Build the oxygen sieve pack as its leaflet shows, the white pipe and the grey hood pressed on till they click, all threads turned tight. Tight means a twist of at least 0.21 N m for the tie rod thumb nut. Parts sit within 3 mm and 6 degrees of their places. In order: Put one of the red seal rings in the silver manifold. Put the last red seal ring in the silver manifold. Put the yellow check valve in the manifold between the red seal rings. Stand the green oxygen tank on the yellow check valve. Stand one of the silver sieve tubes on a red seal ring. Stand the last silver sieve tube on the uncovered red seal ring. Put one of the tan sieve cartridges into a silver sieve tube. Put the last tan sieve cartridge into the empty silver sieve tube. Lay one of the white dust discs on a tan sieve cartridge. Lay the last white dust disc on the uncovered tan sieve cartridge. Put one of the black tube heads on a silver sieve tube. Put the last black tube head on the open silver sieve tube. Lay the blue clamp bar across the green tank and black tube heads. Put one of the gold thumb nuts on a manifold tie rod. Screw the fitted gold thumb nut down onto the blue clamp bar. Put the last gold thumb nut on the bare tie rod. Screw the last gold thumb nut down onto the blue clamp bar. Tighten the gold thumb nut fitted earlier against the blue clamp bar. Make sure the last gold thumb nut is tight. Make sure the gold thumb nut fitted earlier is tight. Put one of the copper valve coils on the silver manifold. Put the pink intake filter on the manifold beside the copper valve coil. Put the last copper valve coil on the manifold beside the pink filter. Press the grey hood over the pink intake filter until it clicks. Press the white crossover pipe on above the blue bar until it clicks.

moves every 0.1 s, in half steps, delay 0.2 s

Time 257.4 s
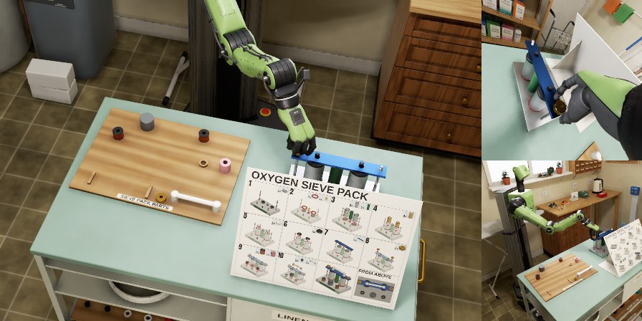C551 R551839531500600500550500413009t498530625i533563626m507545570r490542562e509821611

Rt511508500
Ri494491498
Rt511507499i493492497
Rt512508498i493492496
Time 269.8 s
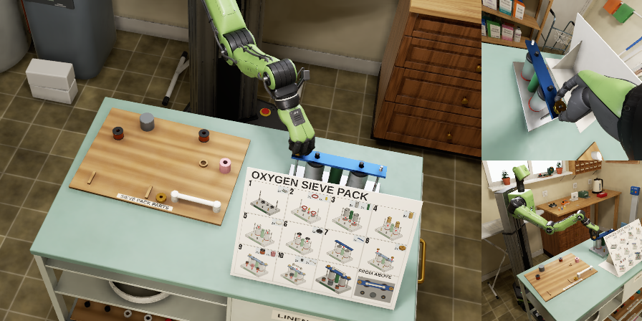C551 R551839531500600500550500413010t505530625i526563626m507545570r490542562e509821611

Rt510512497
hold
Rt501498500i499502500
Rt499495500i500505500
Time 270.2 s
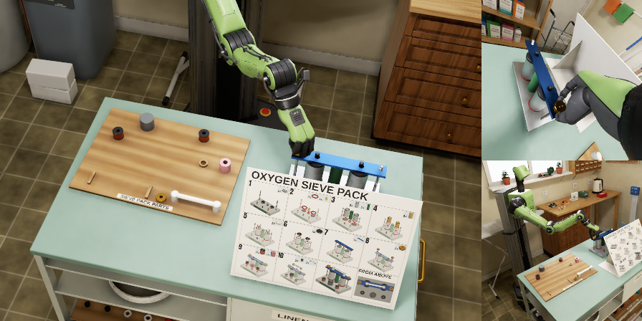C551 R551839531500600500550500413013t511528625i520565626m507545570r490542562e509821611

Ri501504500
Rt495499500i505501500
Rt491503500i509497500
Rt489506500i511494500
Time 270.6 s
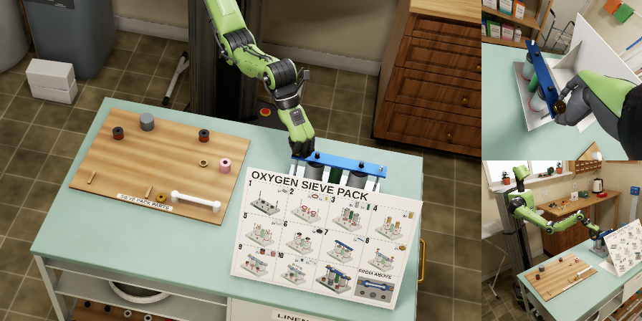C551 R551839532500600500550500413019t509523625i522570626m507545570r490542562e509821611

Rt492507499i508493499
Rt498508499i502492499
Rt505511499i495490498
Rt509512499i492488497
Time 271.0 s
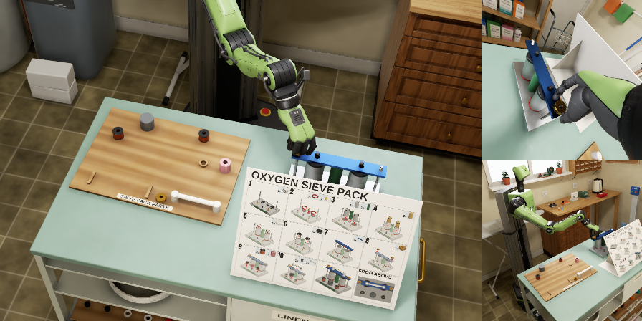C551 R551839531500600500550500413008t499531624i533562625m507545570r490542562e509821611

Rt511508500i494491498
hold
Ri496491497
hold
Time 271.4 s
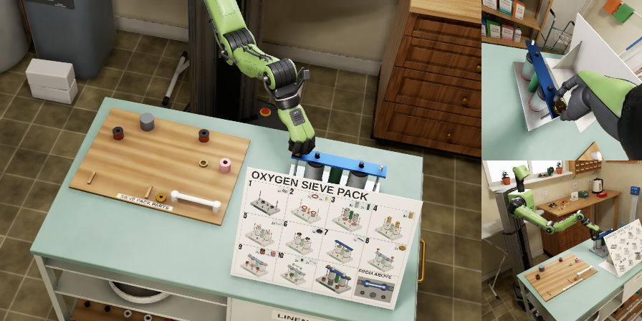C551 R551839531500600500550500413005t502533625i529560626m507545570r490542562e509821611

Rt509508499i495491497
hold
hold
Rt509509499
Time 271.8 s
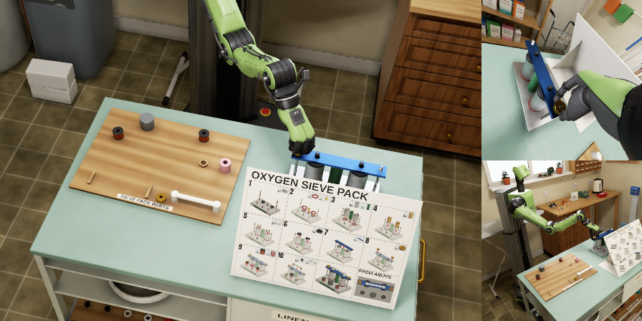C551 R551839531500600500550500413006t503532625i528561626m507545570r490542562e509821611

Ri496491497
Rt506511498i496490496
Rt502506499i499495498
Rt497499499i503502499
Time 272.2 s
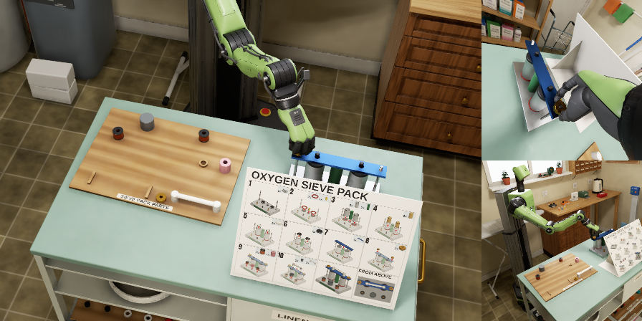C551 R551839531500600500550500413007t503531625i528561626m507545570r490542562e509821611

Rt497497500i503504500
Rt501495500i499506500
Rt508493500i493507500
Rt513494500i488506500
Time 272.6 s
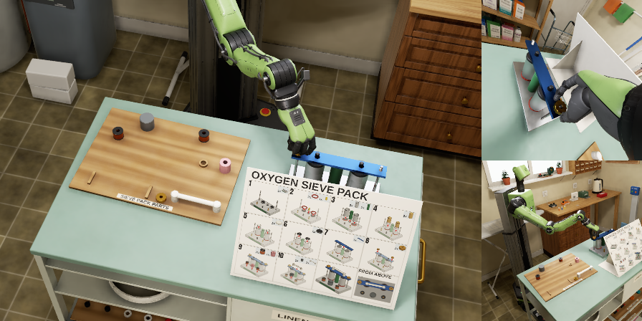C551 R551839531500600500550500413012t500529624i530565625m507545570r490542562e509821611

Rt513495500i488503500
R500500500t498501500i501500500m500500501
Rt502500500i497500500m500498504r500498503
Rt503499500
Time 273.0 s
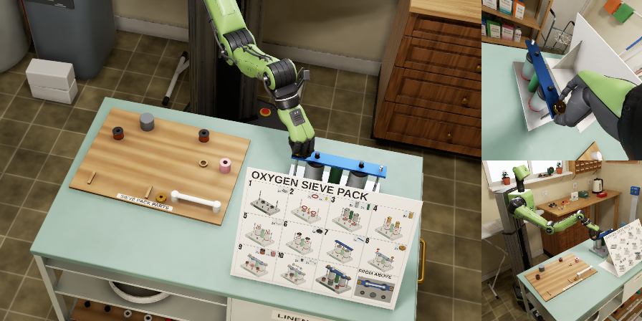C551 R551839531500600500550500413020t512523625i519571625m507545570r490542562e509821611

R500498500t505496500i496503500r500499503
R494478500500502500500i498503500
R484456498500506500500i499502500
R450464491500514500500
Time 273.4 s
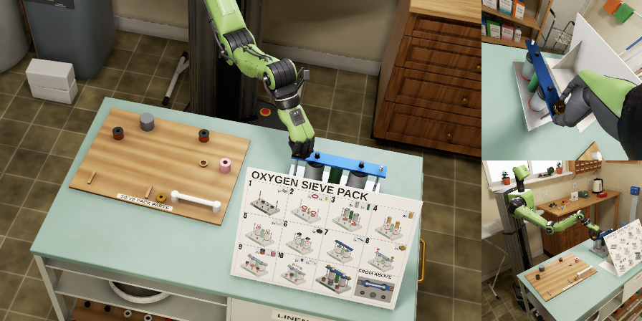C551 R550838531500600500549500413022t515521625i516573626m507543574r490541566e509820611

R414486483500524500500
R395508477500532500500
R392518478500534500500
R394524479500534500500
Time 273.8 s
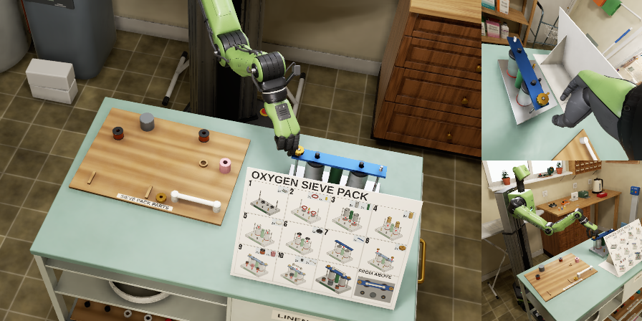C551 R535833528500600500535500406023t515520625i515573625m507543574r490541566e501822609

R394526479502534501500
R394526479499534502500
R392530478499532502500
R392532478499532502500
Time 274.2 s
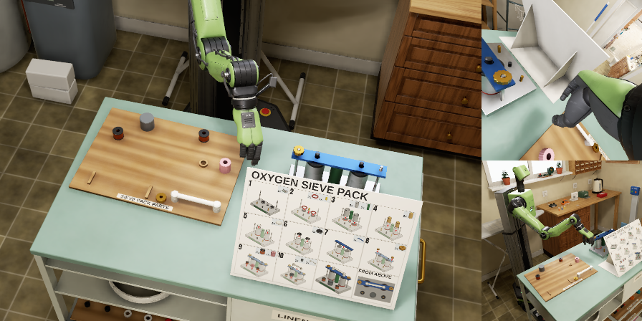C551 R513839524501600500511500401023t515520625i515573625m507543574r490541566e488826608

R394534479500534500500
R396536480500534500500
R395538482500532500500
R395540482499530502500
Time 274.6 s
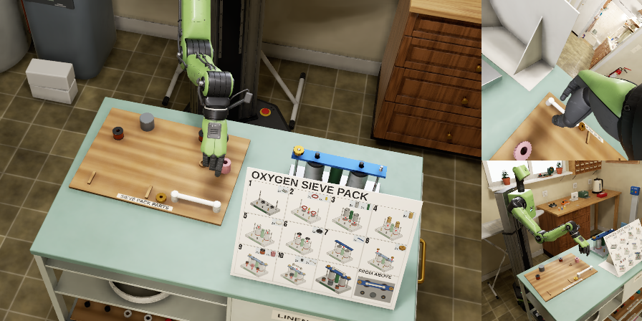C551 R492846519501600500486500401023t515520625i515573625m507543574r490541566e476827608

R396540480499528502500
R400544481500526500500
R405548484500524500500
R424548487500518500500
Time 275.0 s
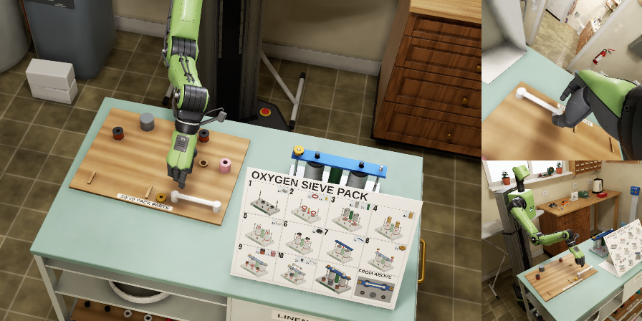C551 R470855514500600500466500406023t515520625i515573625m507543574r490541566e466826608

R445544491500512500500
R471528497
hold
R497500501497500501500
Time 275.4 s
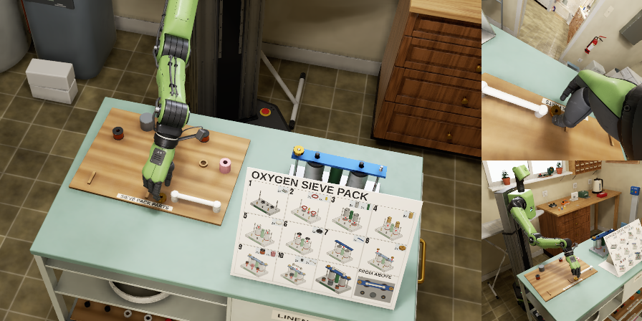C551 R458864512500600501457501410023t515520625i515573625m507543574r490541566e461824607

hold
R499500502500500500500
hold
R502510501
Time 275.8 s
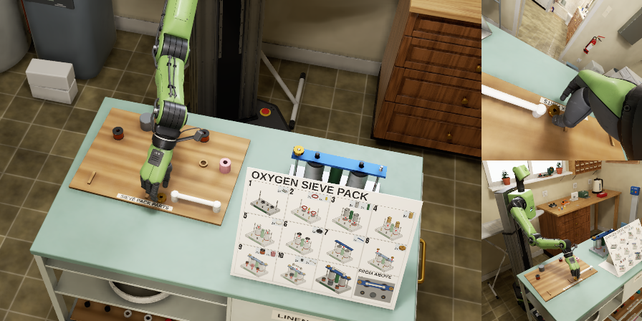C551 R458864512500600500457500410023t515520625i515573625m507543574r490541566e461825608

R502524501500498500500
R502532501
R500530500500498500500
R500520500
hold
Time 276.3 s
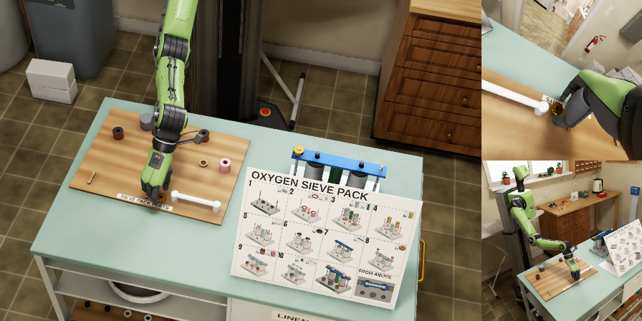C551 R458869512500600500458500409023t515520625i515573625m507543574r490541566e462825608

hold
hold
Rt500506500i500495500
hold
Rt500506500i500495500
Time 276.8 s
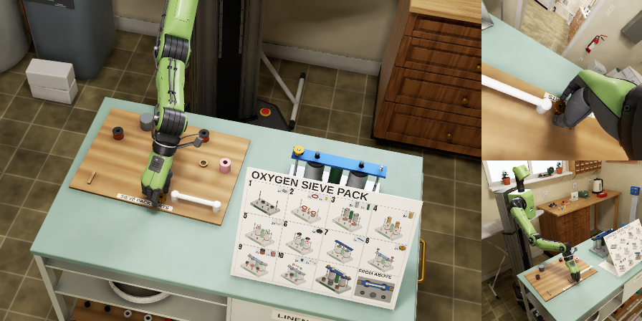C551 R458871512500600500458500409023t515520625i515573625m507543574r490541566e462826608

Rt500505500i500495500
Rt500505500i500495500
Rt500503499i500497499
Rt501507498i501493498m500500499r500500498
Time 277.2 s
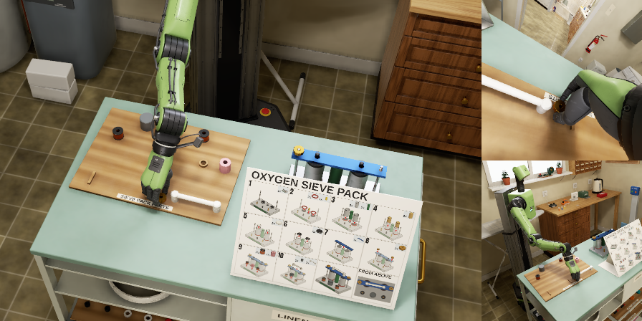C551 R458870512500600500458500409014t515526625i515568626m507543574r490541566e462826608

Rt501511497i502489497m500500497r500500497
Rt501512497r500500497
Ri501488497m500500497r500500497
Rm500500497r500500497
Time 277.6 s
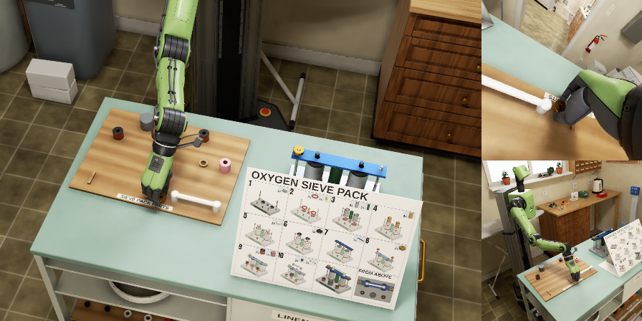C551 R458871512500600500458500409013t515527624i516567625m507543572r490541564e462826608

Rm500500497r500500497
Rt501512497m500500497r500500497
R502488501
R501464503500502500500m500500497r500501497
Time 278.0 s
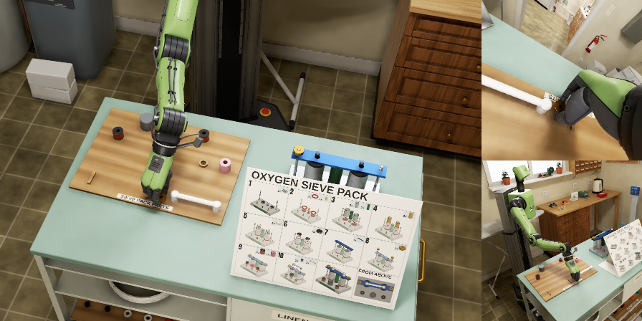C551 R458871512500600500458500409013t515528624i515567625m507543568r490541560e462826608

R500450515500506500500
R504452538500510500500
R507458557500512500500t500512497m500501498r500501499
R508450566500512500500
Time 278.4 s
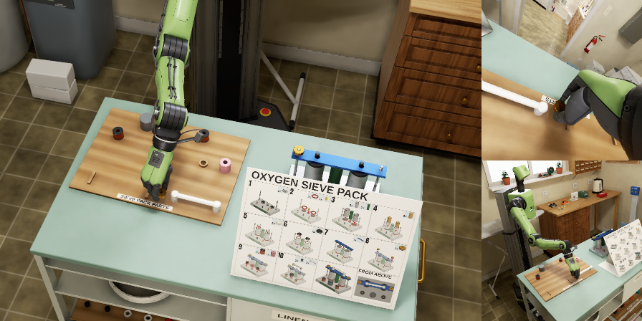C551 R458863514500600500455500411013t515528624i515567625m507543565r490542557e459827610

R510442571500514500500
R511434575502516501500
R510438577503514499500
R510450573503512499500
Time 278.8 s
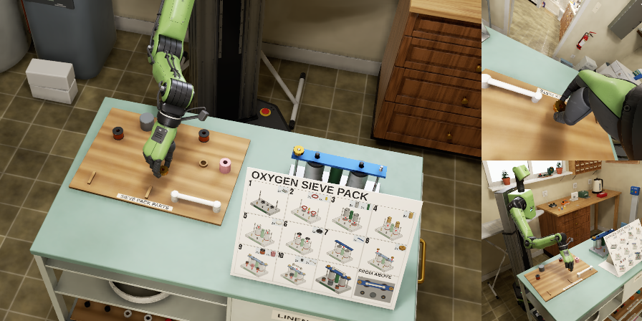C551 R460852528500600499447499415013t515528624i515567625m507544563r490543556e454833617

R507468557503510499500
R504484527
hold
hold
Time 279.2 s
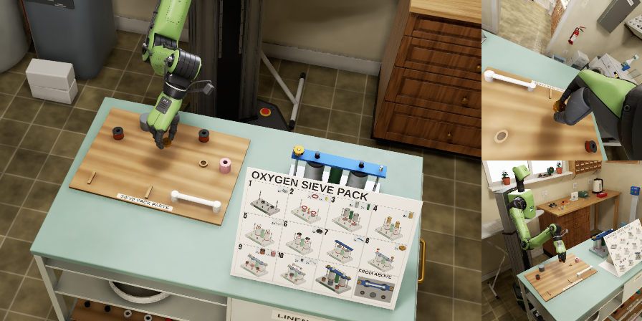C551 R461843542500600499440500420013t515528624i515567625m507544563r490543556e451834620

hold
hold
hold
B500500510
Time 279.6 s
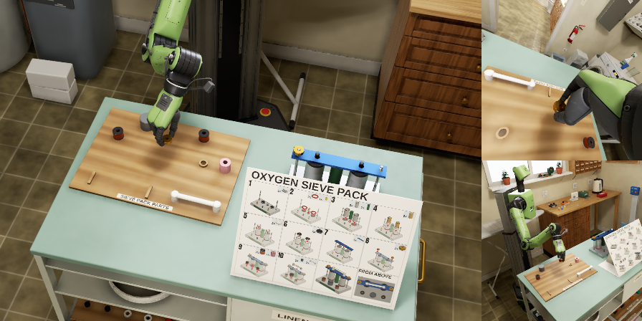C551 R461843542500600500440500420013t515528624i515567625m507544563r490543556e451834619

B500500527
R504500501 B500500545
B500500554
B500500552
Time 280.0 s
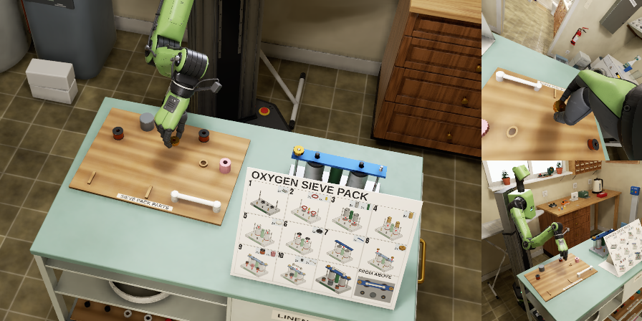C551 R473843539500600500446500416013t514528624i515567625m507544563r490543556e457834616

R500498500 B500500540
B500500521
B507500509
R496500500 B521500511
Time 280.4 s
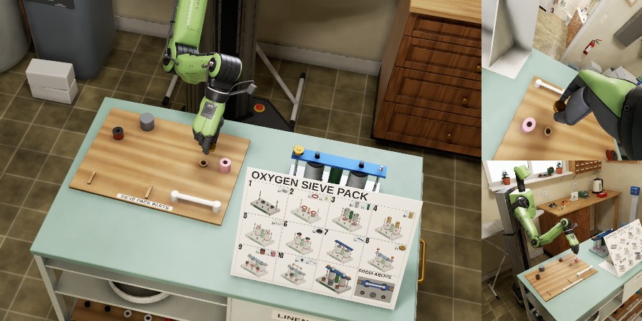C551 R493843536500600500456500410013t514528624i515567625m507544563r490543556e468834610

B536501521
R508506490 B543501527
R509504493 B539501523
B527500515
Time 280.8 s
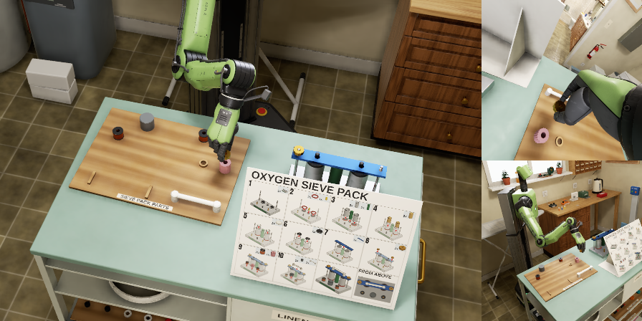C551 R509843524500600500461500408013t514528624i515567625m507544563r490543556e480834597

R492492510
hold
hold
hold
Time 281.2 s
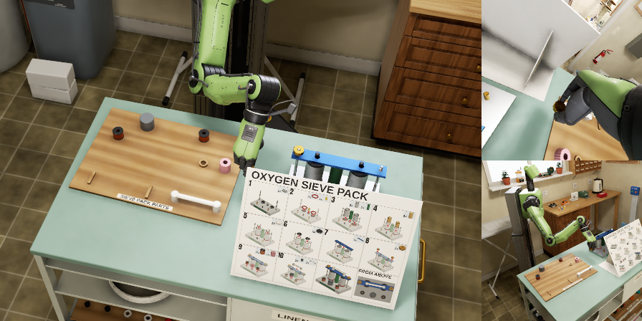C551 R517843518500600500463500407013t514528624i515567625m507544563r490543556e487834591

hold
R518484499500492500500
R532468502500484500500
R553464502500474500500
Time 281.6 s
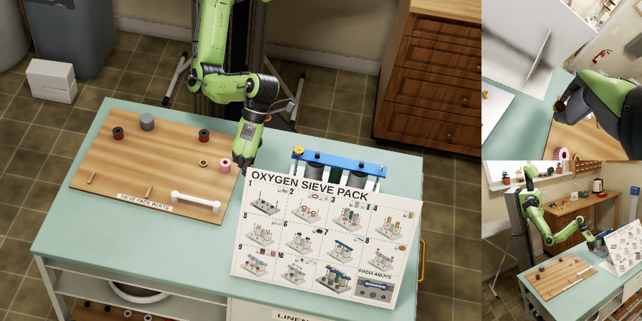C551 R518842518500600500465500406013t514528624i515567625m507544563r490543556e487834590

R569474500500468500500
R578482499500466500500
R581486498500464500500
R584486499500464500500
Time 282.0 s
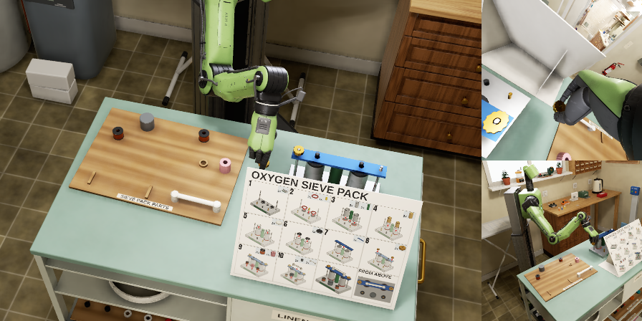C551 R531836519500600501486501401013t514528624i515567625m507544563r490543556e497832589

R589488499500464500500
R593490499498464499500
R595492499498464499500
R600494499498464499500
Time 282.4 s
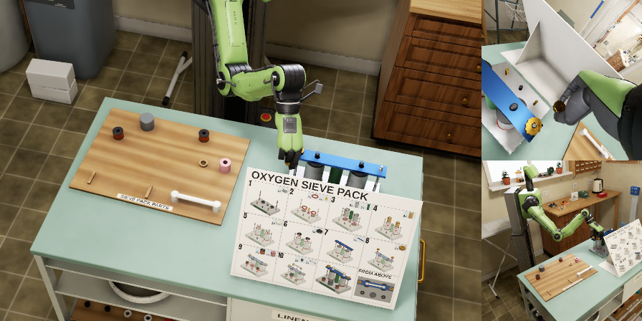C551 R549834518500600500512500401013t514528624i515567625m507544563r490543556e511831588

R604494499500466500500
R608496500501466498500
R608496500499468497500
R606498499498470499500
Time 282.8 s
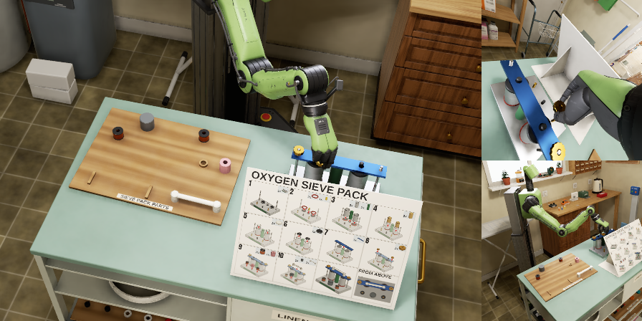C551 R570833518500600501537501407013t514528624i515567625m507544563r490543556e525825589

R606498499498472499500
R604498499501474498500
R600500499501478498500
R580500500499484497500
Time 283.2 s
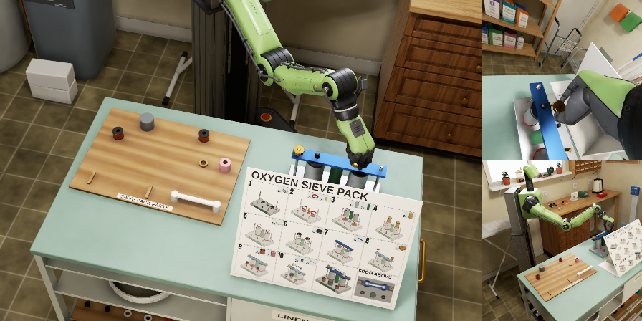C551 R592833518499600500556501417013t514528624i515567625m507544563r490543556e538816589

R556500501498490499500
R528498500498494499500
hold
hold
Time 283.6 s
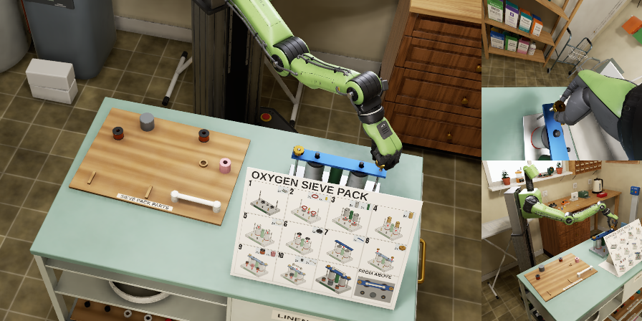C551 R605832518500600500563500423013t514528624i515567625m507544563r490543556e545807589

R500500500
hold
R500502500t502512497
R502506501
R502514501
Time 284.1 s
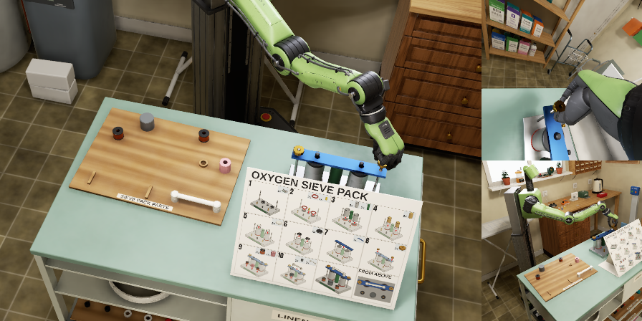C551 R605833518500600500563500423013t515528624i515567625m507544563r490543556e545808589

R502520501502500501500
R499522502
R499520502
R499524502
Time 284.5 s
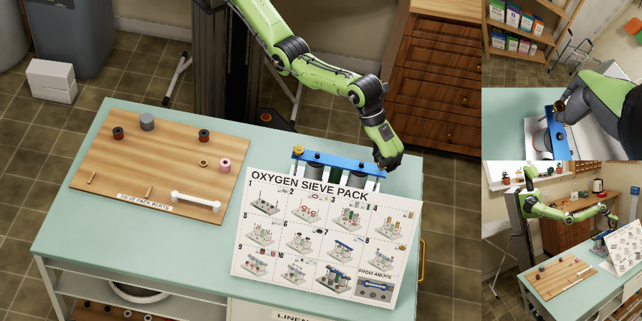C551 R605835518500600500563500423013t515528624i515567625m507544563r490543556e545808589

R501512498
hold
hold
R501504498500500500500t501511497m500500501
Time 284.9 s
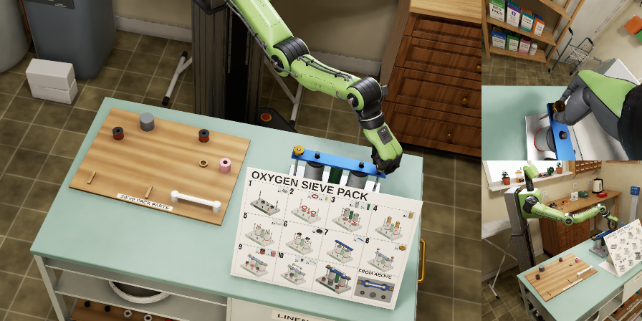C551 R605838518500600500563500423013t515527624i515566625m507544563r490543556e545809590

R500504500t500500499i500500499m500500502r500500502
Rt500496500i500505500m500500503r500499502
Rt496496500i504504500r500499503
Rt489499500i510501500m500500502
Rt485505500i515495500m500500502r500500502
